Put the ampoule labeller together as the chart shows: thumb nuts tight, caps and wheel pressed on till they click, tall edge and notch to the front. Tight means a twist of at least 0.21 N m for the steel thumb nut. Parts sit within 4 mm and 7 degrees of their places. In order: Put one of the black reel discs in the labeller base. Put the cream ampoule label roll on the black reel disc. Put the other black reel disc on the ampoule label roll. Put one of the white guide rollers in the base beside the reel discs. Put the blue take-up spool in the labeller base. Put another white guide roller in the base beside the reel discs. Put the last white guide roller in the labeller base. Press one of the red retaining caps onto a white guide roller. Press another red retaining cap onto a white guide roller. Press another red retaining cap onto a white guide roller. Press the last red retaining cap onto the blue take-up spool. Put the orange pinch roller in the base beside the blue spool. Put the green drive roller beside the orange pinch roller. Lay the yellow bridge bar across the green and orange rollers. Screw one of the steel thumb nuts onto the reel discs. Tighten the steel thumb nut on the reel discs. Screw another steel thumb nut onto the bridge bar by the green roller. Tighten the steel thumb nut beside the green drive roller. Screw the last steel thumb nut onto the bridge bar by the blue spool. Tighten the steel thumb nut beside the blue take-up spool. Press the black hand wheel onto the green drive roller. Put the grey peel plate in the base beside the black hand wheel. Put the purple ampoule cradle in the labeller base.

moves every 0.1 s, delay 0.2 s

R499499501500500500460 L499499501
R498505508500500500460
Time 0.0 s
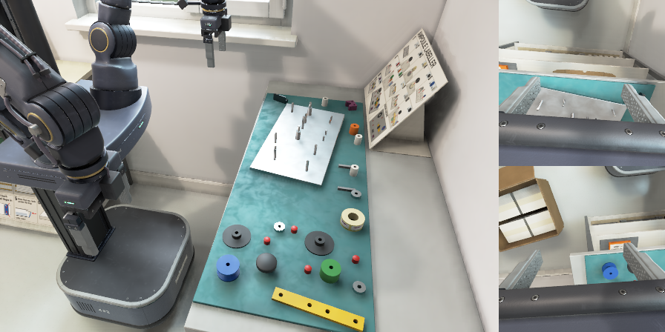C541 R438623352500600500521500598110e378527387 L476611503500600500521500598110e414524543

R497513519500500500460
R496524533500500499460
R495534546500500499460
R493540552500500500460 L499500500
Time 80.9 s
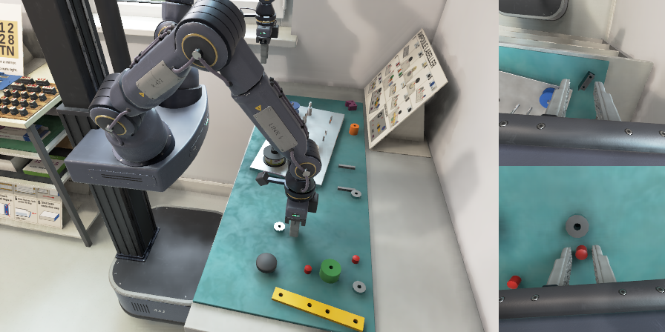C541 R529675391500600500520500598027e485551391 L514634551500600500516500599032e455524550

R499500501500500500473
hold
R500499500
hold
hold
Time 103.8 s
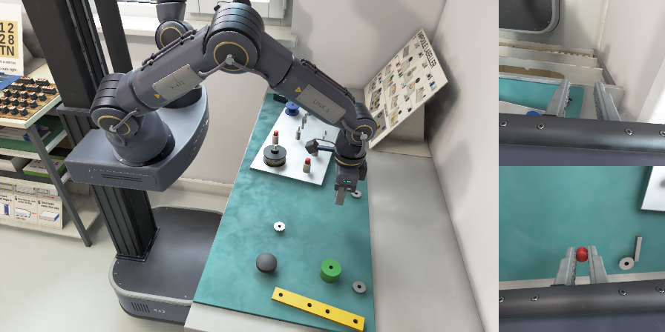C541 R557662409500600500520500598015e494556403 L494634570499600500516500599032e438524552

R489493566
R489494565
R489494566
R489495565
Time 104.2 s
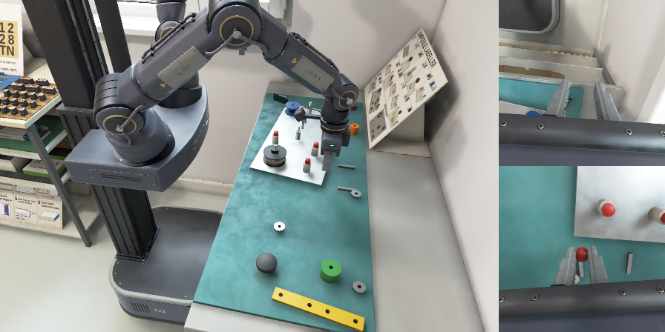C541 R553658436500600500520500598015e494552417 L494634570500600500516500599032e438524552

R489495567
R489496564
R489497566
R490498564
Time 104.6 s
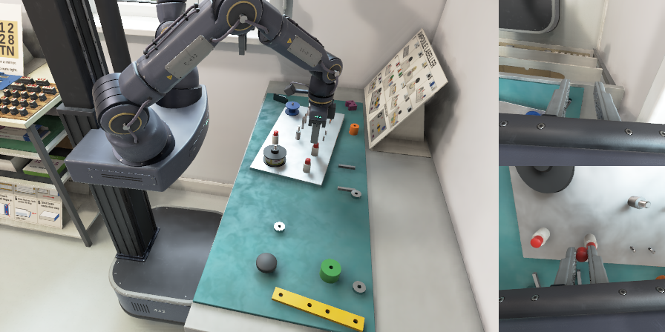C541 R549656465500600500520500598015e493551434 L494634570500600500516500599032e438524552

R490498565
R489499565
R489501564
R490503560501500500500
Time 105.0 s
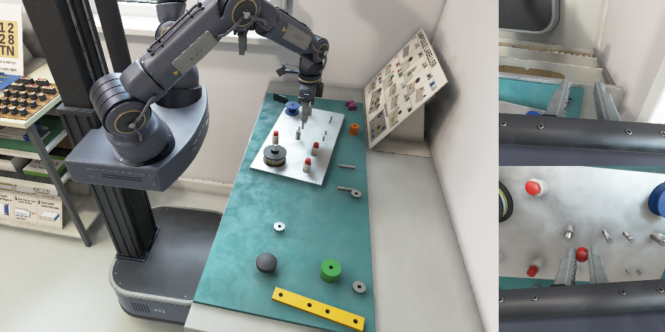C541 R545656493500600500520500598015e492556451 L494634570500600500516500599032e438524552

R491505555
R492508543
R495510526
R497508512
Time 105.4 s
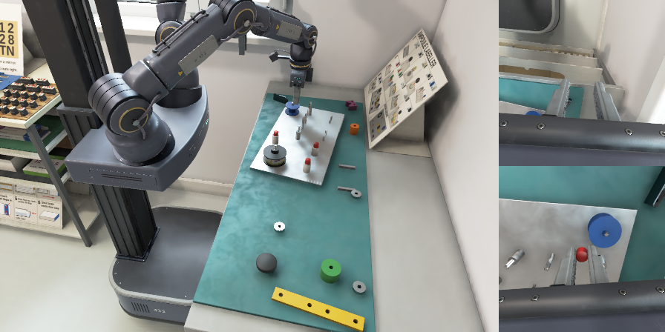C541 R541657520500600500520500598015e490568468 L494634570500600500516500599032e437524552

R499504504
hold
R499500499
hold
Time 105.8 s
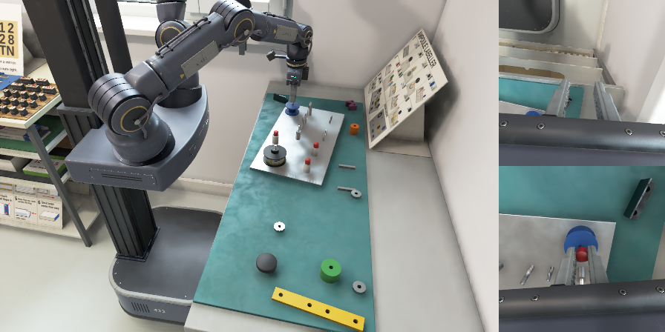C541 R540660527500600500520500598015e489574473 L494634570500600500516500599032e437524552

hold
hold
hold
R499499498
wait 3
R499500499
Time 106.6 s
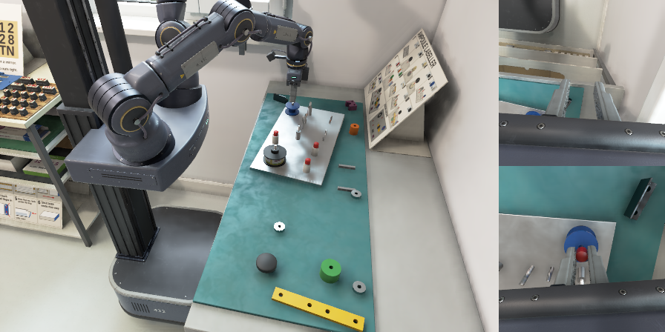C541 R540661527500600500520500598015e489574473 L494634570500600500516500599032e438524552

R500502498
R500503498
R499503499
R499503500
R499503499
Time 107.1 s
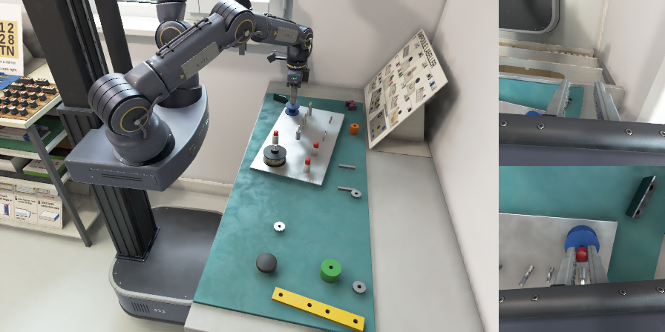C541 R540662527500600500520500598015e489574473 L494634570500600500516500599032e438524552

R499502499
hold
hold
R499500499
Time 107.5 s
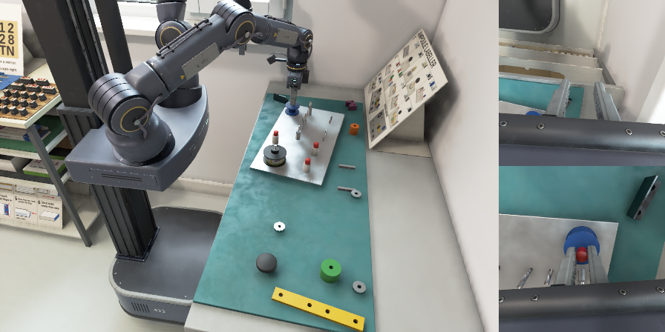C541 R540663527500600500520500598015e490575473 L494634570500600500516500599032e437524552

hold
hold
R499501499
R499502499
R499504499
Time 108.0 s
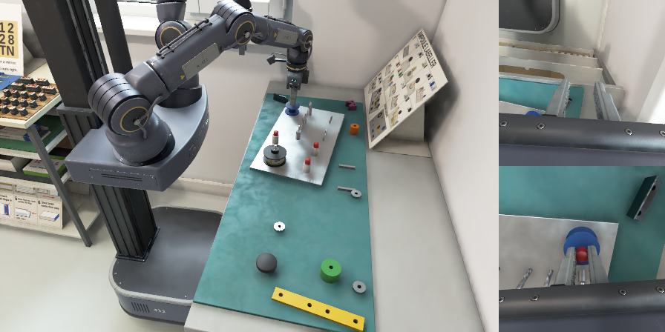C541 R540663527500600500520500598015e490575473 L494634570500600500516500599032e438524552

R499505499
R499504499
R499506499
hold
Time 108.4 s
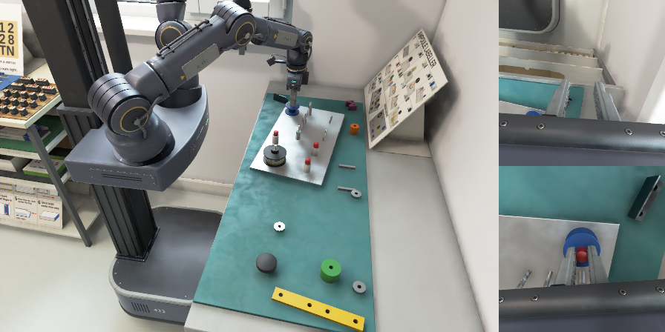C541 R540665527500600501520499598015e490576473 L494634570500600500516500599032e438524552

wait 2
R499502499
R499499499
hold
R499498499500500500500
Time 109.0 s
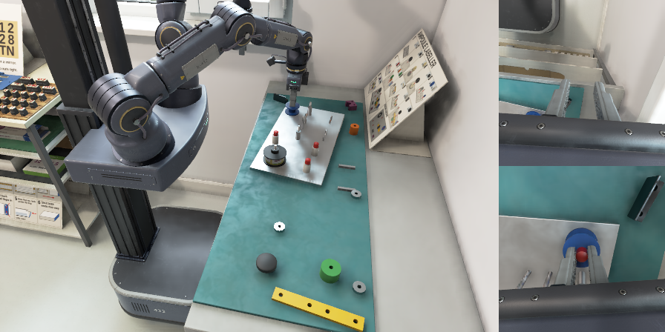C541 R540665527500600500520500598015e490576474 L494634570499600500516500599032e438524552

hold
hold
R499499499
R499499499500500500514
R499499499500500500507
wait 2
R499498499500500500497
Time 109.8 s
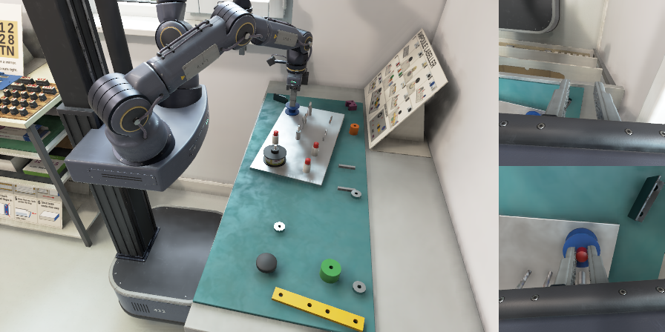C541 R540665527500600500520500598015e490576474 L494634570500600500516500599032e437524553

R499491498
R497482495 L501500498500500499508
R492477481 L509502492
R488477464e497458471 L521505483
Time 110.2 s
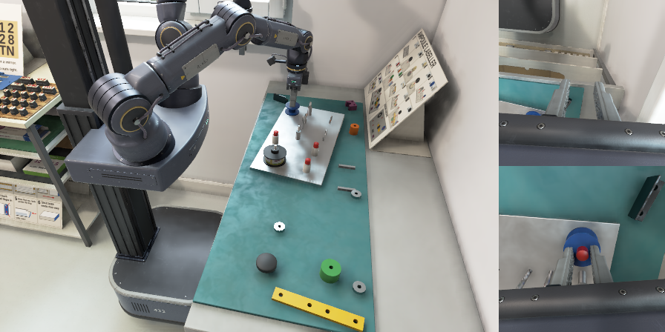C541 R540664526500600500520500598022e490576473 L494634570500600500516500599032e437524552

R485479450 L535508472
R481481443 L546512464
R480482440 L551514461500500500500
R480484440 L552514461e561507479
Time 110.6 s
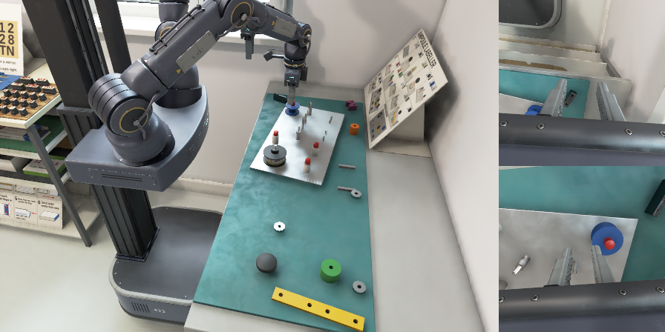C541 R536655513500600500520500598025e488559462 L503636563500600500516500599040e447524552

R480485440 L552514460
R479485437 L553514459
R479486438 L552514460
R480487438 L553515460
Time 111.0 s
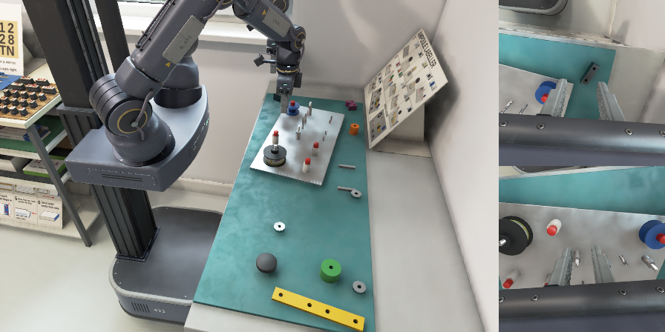C541 R527648488500600500520499598025e482542445 L526643547499600500516500599040e472527544

R480488439 L552515461
R480488438 L553515461
R480489438 L553515460
R480489438 L553516460
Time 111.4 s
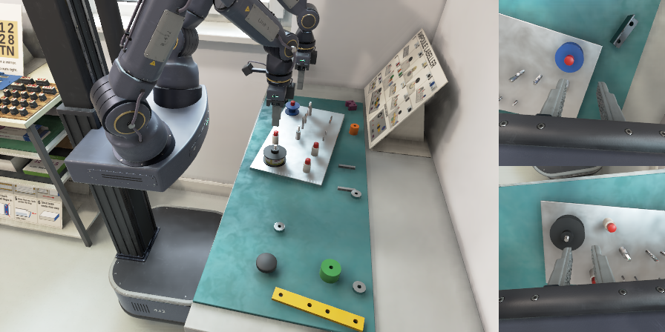C541 R519642462500600501520499598025e472532426 L548649530499600500516500599040e493536533

R480489439 L552517461
R481490438 L551517463
R481490438 L548518465
R481491440499500500500 L543517470
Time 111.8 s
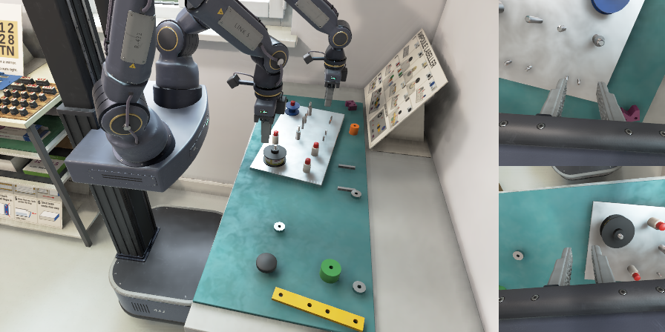C541 R511638436500600501520499598025e459526410 L571657513499600500516500599040e509550521

R481492443 L532515478
R483494450 L519512487
R487496462 L509506495
R492499475
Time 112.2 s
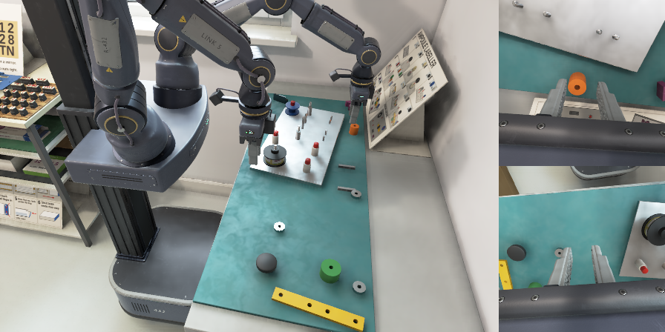C541 R503634410500600501520499598025e444524399 L589664500499600500516500599040e520570513

R496500489 L500499501
hold
R499499500
hold
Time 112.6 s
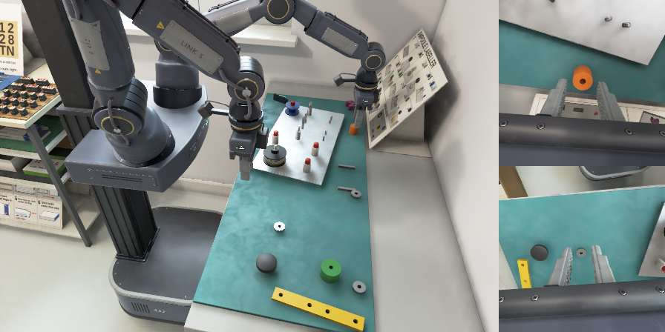C541 R499634399500600500520500598025e439524396 L591666498500600500516500599040e521574512

hold
hold
R500500501
R500500502
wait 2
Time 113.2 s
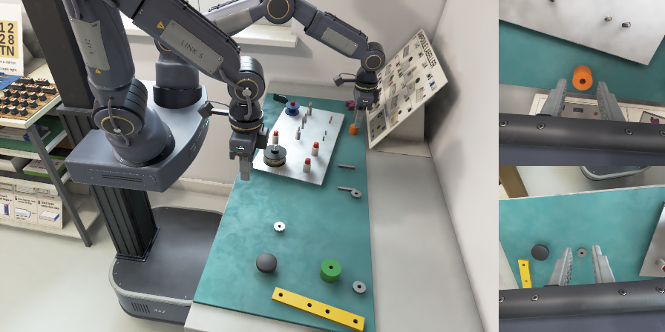C541 R499634399500600500520500598025e439524396 L591666498500600500516500599040e521574512

hold
L499508501
L499517501
L499519501
L499515501
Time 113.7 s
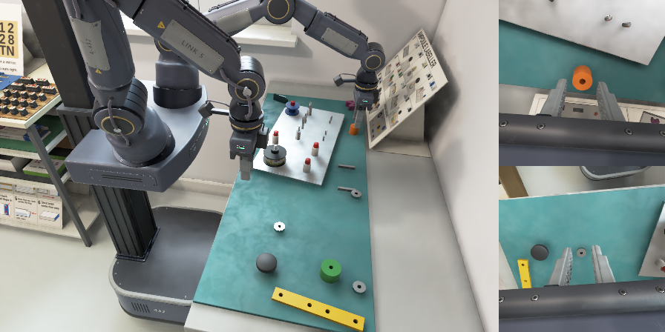C541 R499634399500600500520500598025e439524396 L591667499500600500516500599040e522574512

L499508501
hold
hold
L499499500500500500460
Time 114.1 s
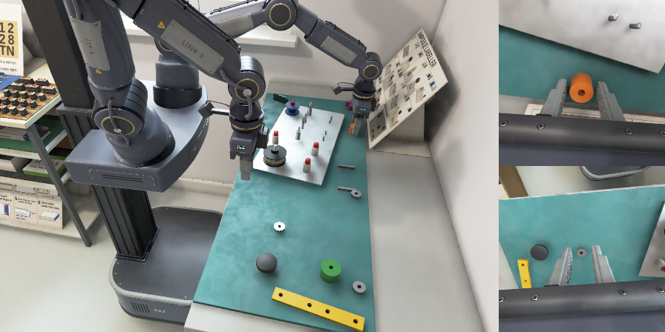C541 R499634399500600500520500598025e439524396 L591674499500600500516500599040e523578511

hold
hold
hold
hold
hold
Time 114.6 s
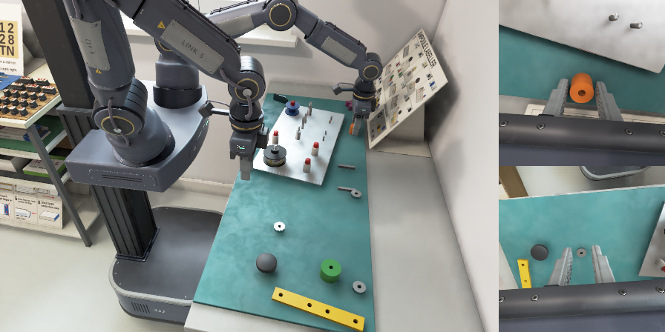C541 R499634399500600500520500598025e439524396 L591674499500600500516500599030e523579511

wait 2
L496488501500498500500
L490477503500496500500
L473469507500490500500
L456469511500483500500
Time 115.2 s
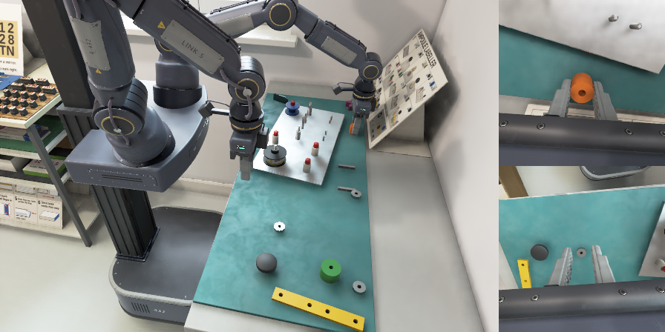C541 R499634399500600500520500598025e439524396 L591673499500600500515500599028e523577512

L446472513500479500500
L442479515500477501500e466451501
L441485515500478501500e466459501
L445491513500481501500
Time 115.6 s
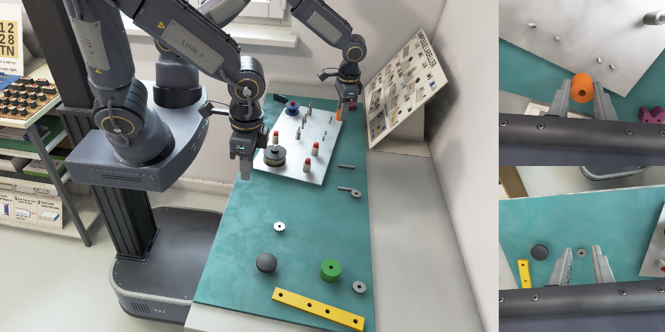C541 R499634399500600500520500598025e439524396 L575660503501600500494500600028e512556514

L458499510500487501500
L473505507500492501500
L487506504
L496504502
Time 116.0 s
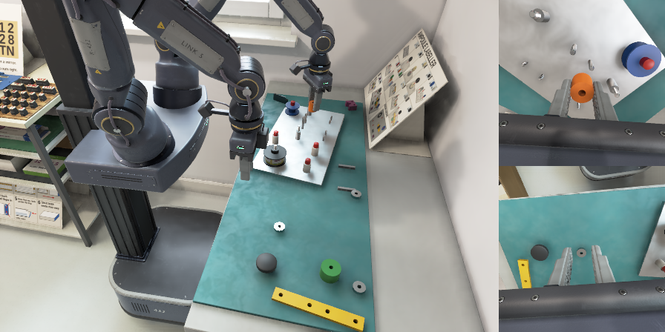C541 R499634399500600500520500598025e439524396 L553657508500600499467501594028e499541515

hold
L499500500
hold
hold
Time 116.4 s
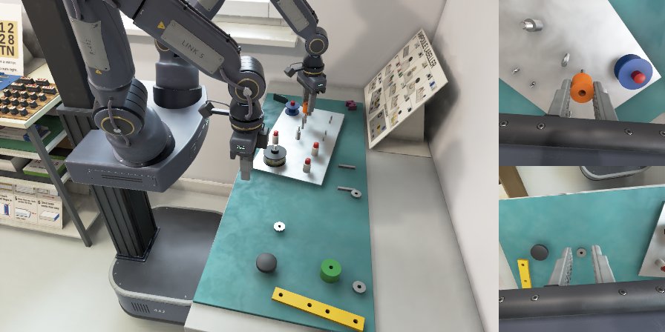C541 R499634399500600500520500598025e439524396 L550659509499600500464500593028e499541515

L500501501
L500502502
L499503502
L499504501
L499504500
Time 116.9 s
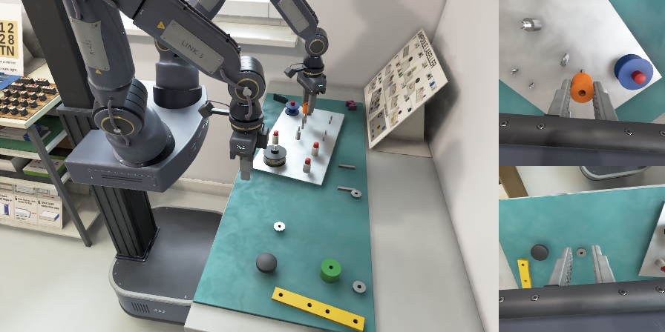C541 R499634399500600500520500598025e439524396 L550659509499600500464500593028e500541515

L500503500
hold
L499501500
hold
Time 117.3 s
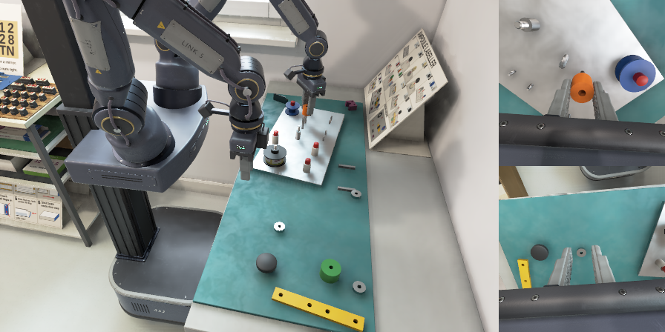C541 R499634399500600500520500598025e439524396 L550661509499600500464500593028e501542515

hold
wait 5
L499505500
L499512500
L499517500
